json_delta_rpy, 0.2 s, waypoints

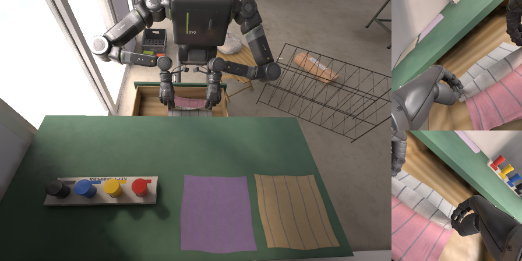R 379 -150 754, 1 2 -100, 100 7 1, 0, tips 16 40 122, 24 53 124, 6 52 123, -10 43 56, -22 42 51. L 379 53 755, 1 -2 -100, -100 7 -1, 0, tips 16 -40 123, 24 -52 125, 6 -51 124, -10 -43 56, -22 -42 51. Base. Camera 1052 -80 1529, -55 6 -83, 3 100 6

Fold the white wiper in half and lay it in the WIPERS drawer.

{"right": {"position": {"x": -18.1, "y": -0.1, "z": -16.9}, "rotation": {"roll": -0.4, "pitch": 0.1, "yaw": 0.0}, "thumb": {"thumb_x": 0.4, "thumb_y": 7.7, "thumb_z": -3.0}, "index": {"index_x": -1.1, "index_y": -4.6, "index_z": -1.8}, "middle": {"middle_x": -0.2, "middle_y": -2.3, "middle_z": -1.4}, "ring": {"ring_x": 0.7, "ring_y": -0.2, "ring_z": 0.0}, "little": {"little_x": 0.7, "little_y": -0.5, "little_z": 0.9}}, "left": {"position": {"x": -18.2, "y": -0.1, "z": -16.8}, "rotation": {"roll": -0.1, "pitch": 0.4, "yaw": 0.1}, "grip": 0.01, "thumb": {"thumb_x": 0.9, "thumb_y": -8.6, "thumb_z": -3.0}, "index": {"index_x": -1.5, "index_y": 6.0, "index_z": -2.2}, "middle": {"middle_x": -0.2, "middle_y": 3.9, "middle_z": -1.9}, "ring": {"ring_x": -0.1, "ring_y": -0.1, "ring_z": -0.1}, "little": {"little_x": 0.3, "little_y": 0.0, "little_z": -0.1}}, "base": {"forward": -0.2, "left": 0.3, "turn_left": 0.0}}
